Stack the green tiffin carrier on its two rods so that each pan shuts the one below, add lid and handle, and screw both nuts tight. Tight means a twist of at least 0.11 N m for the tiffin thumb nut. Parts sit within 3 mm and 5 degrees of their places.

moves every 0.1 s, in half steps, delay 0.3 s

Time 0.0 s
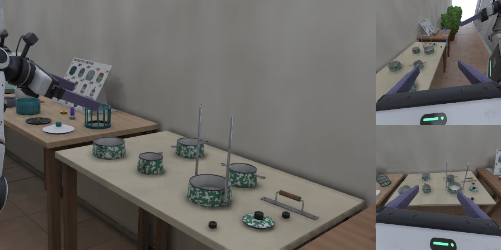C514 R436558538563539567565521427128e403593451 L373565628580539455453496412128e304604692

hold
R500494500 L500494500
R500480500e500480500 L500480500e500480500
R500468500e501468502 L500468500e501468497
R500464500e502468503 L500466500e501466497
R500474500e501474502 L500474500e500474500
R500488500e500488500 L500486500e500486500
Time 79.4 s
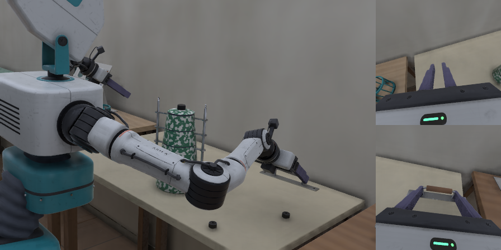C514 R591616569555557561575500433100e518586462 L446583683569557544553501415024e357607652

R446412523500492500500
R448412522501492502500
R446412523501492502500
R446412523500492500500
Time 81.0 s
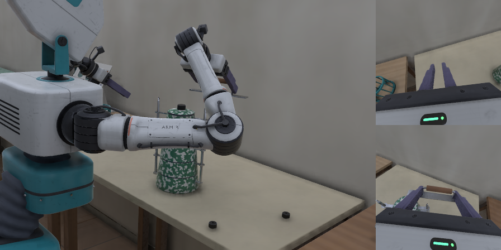C514 R529555593540558571587499451100e528565494 L446583683569557544553501415024e357607653

R436532525500496500500
R462538514
R484528505
hold
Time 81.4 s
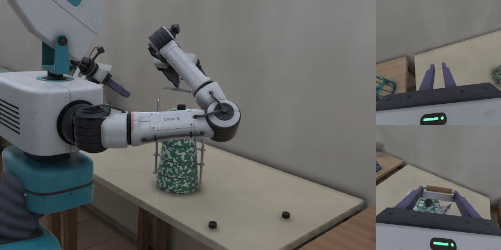C514 R506558601536557573590500456100e527561510 L446583683569557544553501415024e357607652

hold
R500498500
hold
hold
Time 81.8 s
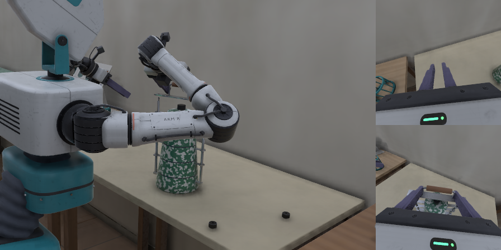C514 R503563603536558573590500456100e527563510 L446583683569557544553501415024e357607652

hold
R500502500
R500508500
R500514500
R500518500
R500518500
R499518498
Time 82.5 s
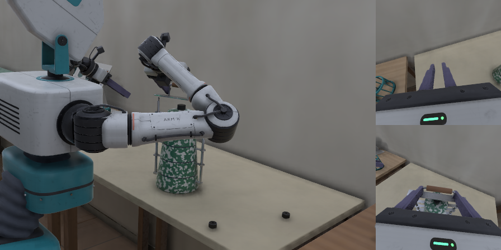C514 R503564603536558573590500456100e527564510 L446583683569557544553501415024e357607652

hold
R500502500
hold
hold
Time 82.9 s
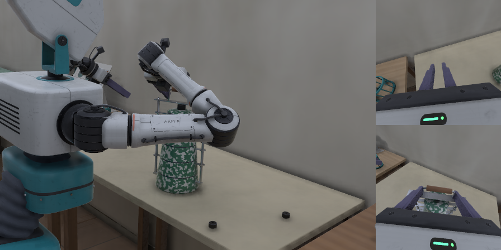C514 R503568603536557574590500456100e527566509 L446583683569557544553501415024e357607652

R500502500500500500514
hold
hold
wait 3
R496488489 L507504484500504500500
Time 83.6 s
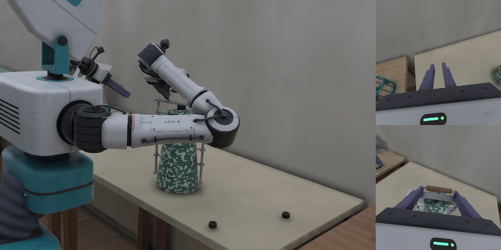C514 R503568602536558574590500456108e527566509 L446583683569557544553501415024e357607652

R486472469 L519514454500514500500
R488464449497496499500 L528522427500524500500
R506466436490490499500 L535526411500532500500
R535486437486484499460 L540528404498536501500e517528485
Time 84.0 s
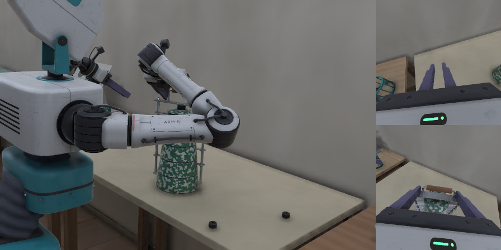C514 R503567602536558574590500456114e528566509 L446584682570557543552501415024e357607652

R562512449480478498460 L541530401498536501500e523528484
R580530459477476497460 L542530398500536500500e521526485
R585536463477476497500 L542530398500536500500e524524486
R582538462476476496500 L543530400498536501500
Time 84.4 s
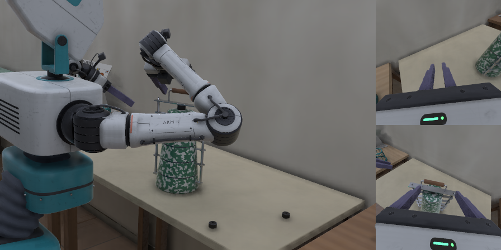C514 R506562588530563572594496465114e528565494 L455590661578558524529500404024e361614649

R581542461476474496460 L543528400497536499500
R580546462476474496468 L538528400499536498500
R578550463476476496500 L534530401500536500500
R576554464476476496500 L529528408500532500500e534520482
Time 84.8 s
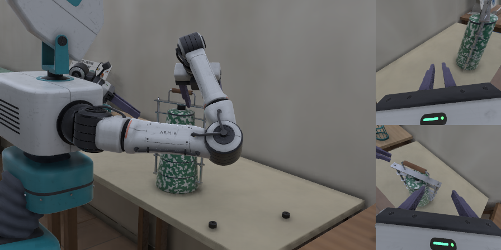C514 R523569580519573565598490483078e527570484 L464596641582558504505500400024e365617646

R573558463476476496500 L523522421500526500500e531520481
R572562464478474495500 L514514445498518501500
R568566466477474493500 L505506478
R565570468475476494500
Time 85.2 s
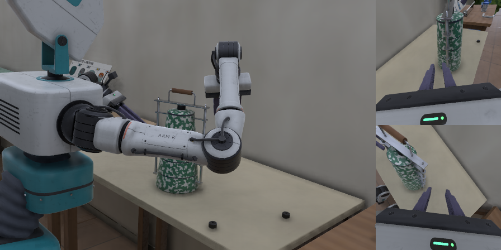C514 R540580572509584554599486505046e527573480 L472602619580558483479501402024e372622643

R562572467476476496500 L500500500
R560574468476476496500
R560576468476474496500
R560574468476474496500
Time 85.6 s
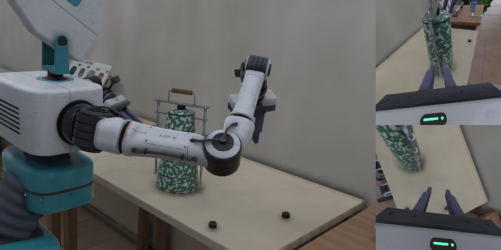C514 R557596564502593538595486529046e527575483 L473604612578558477471500404024e375623641

R560574468477476493500
R561574470477476493500
R563574469475474494500
R558566472478476495500
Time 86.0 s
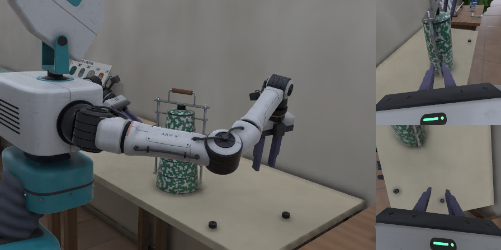C514 R569611557498597523588491547046e528576488 L473604612578558477471500404024e375623641

R549556477483480494500
R535538484488486496500
hold
R504500500
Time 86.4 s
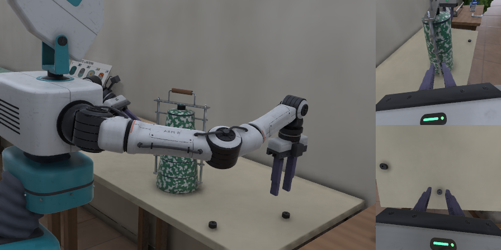C514 R583629550498600504576499565046e528576501 L474604612578558477472500404024e375623641

hold
hold
R499500503
hold
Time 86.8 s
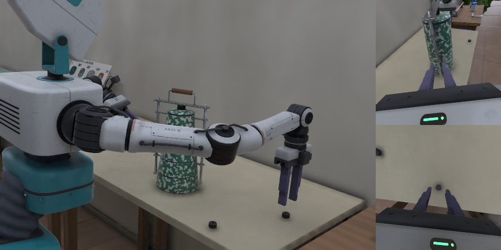C514 R586632548499600500573501569046e528576503 L473604612578558477471500404024e375623641

hold
hold
hold
Re502484496
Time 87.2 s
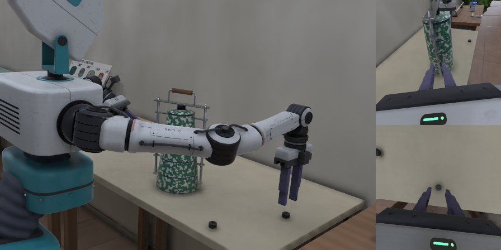C514 R586632548500600500573500569046e528576503 L473604612578558477471500404024e375623641

Re502476492
Re503472493
Re502476496
Re501474497 Le498498501
Re500474500
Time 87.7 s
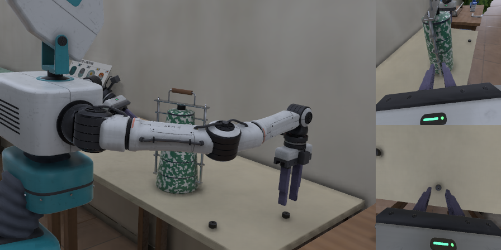C514 R586632549500600500573500569046e528572501 L473604612578558477471500404024e375623641

Re499474498 Le499500503
Re500472500
Re499472503
Re498474504
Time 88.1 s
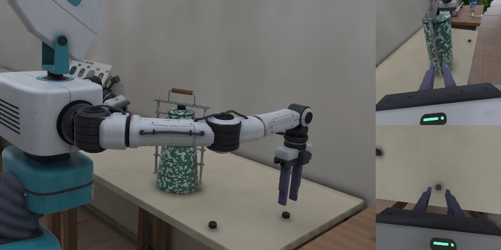C514 R586632549500600500573500569046e528566501 L474604612578558477471500404024e375623641

Re499478505
Re497476507
R500500500e498478508
Re499486505
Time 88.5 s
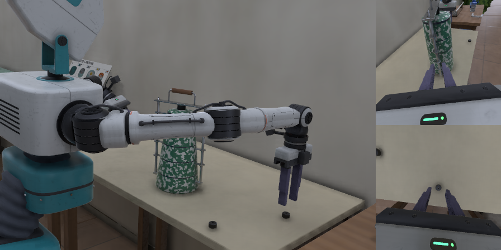C514 R586632549500600500573500569046e528561502 L473604612578558477471500404024e375623642

hold
hold
R500504500 L504500500
R500528500 L524500493
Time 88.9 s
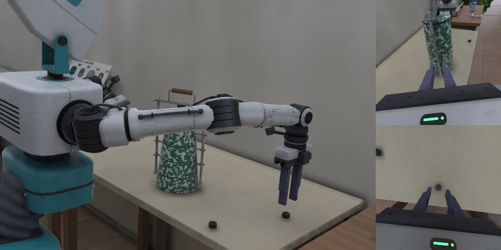C514 R586632549500600500573500569046e527557503 L473604612578558477471500404024e375623642

R502552499 L546500487
R502558499 L554502484
R500548500 L547500486
R500526500 L527498491e529504490
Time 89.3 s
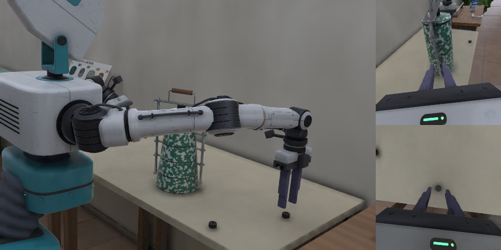C514 R586638549500600500573500569046e528560503 L479604611578558476471500404024e380622641

Le510506494
R500500500 L500500500
R500500500499500498460 L500500500502500499476
R500500500500500500460
